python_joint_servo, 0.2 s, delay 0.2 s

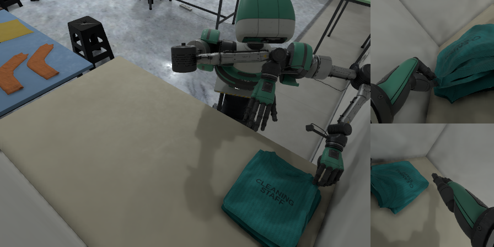R joints 125 14 -80 115 71 -108 101, 434 55 233, 15 -2 -99, 98 -13 15, 28, tips 56 104 74, 26 141 100, 5 153 102, -18 145 97, -39 121 88. L joints 94 94 -93 124 31 -20 54, 558 315 73, 50 -9 -86, -83 26 -50, 0, tips 14 -38 126, 21 -52 126, 4 -53 126, -12 -47 122, -28 -49 109. Torso joints 154. Base. Camera 1077 -118 852, -65 -11 -75, -22 97 5
right.servo_j([2.189, 0.252, -1.395, 2.000, 1.232, -1.884, 1.762])
right.gripper.move(0.028)
right.move_thumb(0.056, 0.104, 0.074)
right.move_index(0.026, 0.141, 0.100)
right.move_middle(0.005, 0.153, 0.102)
right.move_ring(-0.018, 0.145, 0.097)
right.move_little(-0.039, 0.121, 0.088)
left.servo_j([1.646, 1.642, -1.629, 2.173, 0.536, -0.346, 0.942])
left.gripper.move(0.000)
left.move_thumb(0.014, -0.038, 0.126)
left.move_index(0.021, -0.052, 0.126)
left.move_middle(0.004, -0.053, 0.126)
left.move_ring(-0.012, -0.047, 0.122)
left.move_little(-0.028, -0.049, 0.109)
torso.move(0.154)
base.move(0.000, 0.000, 0.000)

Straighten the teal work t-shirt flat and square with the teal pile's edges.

right.gripper.move(0.029)
right.move_thumb(0.055, 0.104, 0.074)
right.move_index(0.026, 0.144, 0.096)
right.move_middle(0.005, 0.154, 0.101)
right.move_ring(-0.017, 0.145, 0.098)
right.move_little(-0.040, 0.123, 0.085)
left.servo_j([1.643, 1.642, -1.622, 2.162, 0.563, -0.338, 0.916])
left.move_thumb(0.019, -0.075, 0.107)
left.move_index(0.019, -0.030, 0.116)
left.move_middle(0.005, -0.042, 0.120)
